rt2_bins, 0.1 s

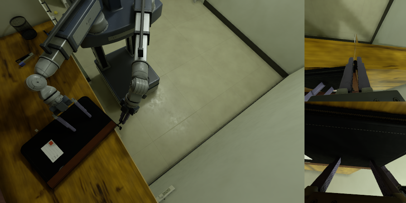R 513 -486 840, 68 18 -71, -25 97 0, 80. L 605 -319 808, 13 -52 -85, 97 25 0, 9. Camera 803 -333 1522, -26 26 -93, 56 83 7

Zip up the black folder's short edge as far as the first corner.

0 128 128 128 128 128 128 0 126 127 131 122 127 128 228
